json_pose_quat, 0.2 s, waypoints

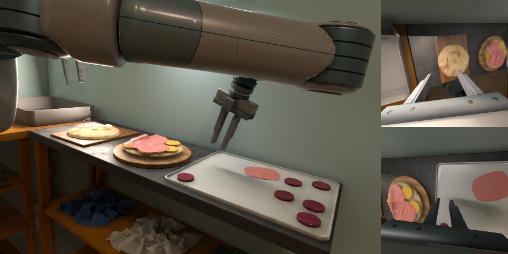R 578 -402 87, 10 29 -95, -32 -90 -30, 30. L 684 291 225, -6 -26 -96, -21 -94 27, 80. Base. Camera -198 -564 307, 92 32 -22, 34 -94 8
{"right": {"position": [0.578, -0.402, 0.087], "rotation": [0.152, -0.973, 0.170, -0.024], "gripper": 0.030}, "left": {"position": [0.684, 0.291, 0.225], "rotation": [0.136, 0.985, -0.108, -0.014], "gripper": 0.080}, "base": [0.000, 0.000, 0.000]}

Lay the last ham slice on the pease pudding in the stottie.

{"right": {"position": [0.592, -0.468, 0.064], "rotation": [0.072, -0.982, 0.174, -0.011]}}
